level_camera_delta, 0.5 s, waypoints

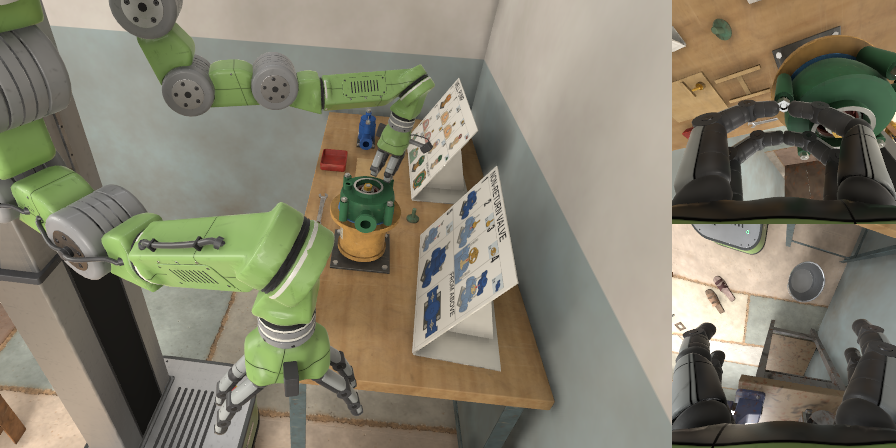R -33 529 300, 0 100 -1, 99 0 17, 126, tips 18 -82 142, 18 82 142, -18 82 142, -18 -82 142. L 153 620 991, -15 99 7, -41 0 -91, 8, tips 19 11 130, 18 -13 130, -18 -7 130, -18 6 130. Base. Camera 836, 3 62 78, 100 -5 0

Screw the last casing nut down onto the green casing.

R500500500t500499500i500500500m500500500r500500500 L499501498500488501499 B500500500
